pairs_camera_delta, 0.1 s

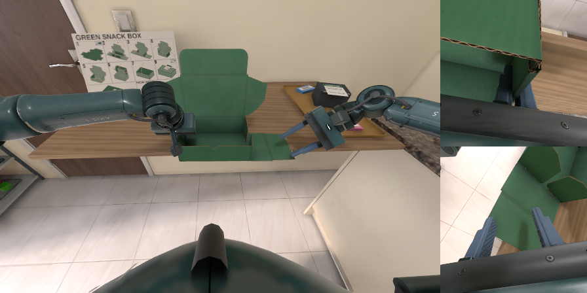R 213 -6 474, -71 47 53, -54 -84 2, 54. L -123 -34 514, -1 28 96, -100 1 -1, 6. Base. Camera 1260, 0 -73 -68

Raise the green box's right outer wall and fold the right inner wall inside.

R: position x=+17 y=+7 z=+1 rotation rx=+8.0 ry=+0.4 rz=-4.5 | L: position x=+0 y=+6 z=+5 rotation rx=-0.5 ry=-0.3 rz=-0.4 grip=-6 | base forward=+0 left=+0 turn_left=+0.0
